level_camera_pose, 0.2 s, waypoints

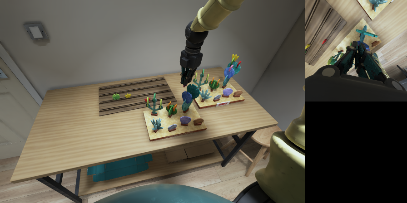R 167 447 593, -1 100 0, 67 1 -75, 4. Base. Camera 701, 0 71 70, 100 0 0
R542612398499600500567501425004 B500500500

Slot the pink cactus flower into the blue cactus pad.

R548609397500600500568500427000
